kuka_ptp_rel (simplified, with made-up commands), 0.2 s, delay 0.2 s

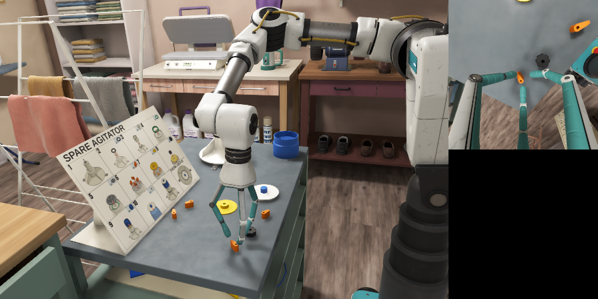R joints 106 -1 -118 88 -79 58 85, 445 173 37, 4 7 -100, -100 2 -4, 33, tips 0 -22 199, 20 11 199, -20 11 200. Torso joints 285. Base. Camera 214 843 586, 32 -86 -41, -95 -32 -7

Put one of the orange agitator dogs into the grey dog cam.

PTP_REL {A1 -0.24, A2 -0.10, A3 -0.13, A4 -0.05, A5 -0.25, A6 -0.15, A7 0.16}
